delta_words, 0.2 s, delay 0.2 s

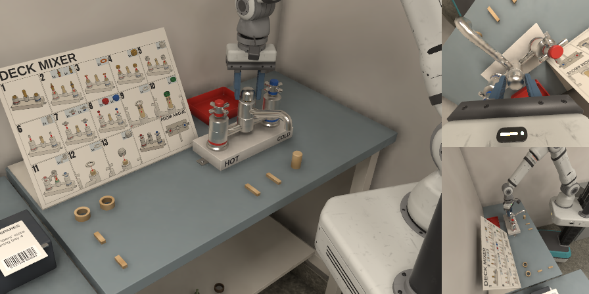R 90 579 1077, 0 100 0, -100 0 -8, 41. Camera 725, 2 57 82, 100 -4 0

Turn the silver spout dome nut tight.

R right 0 tipaway 0 close 12
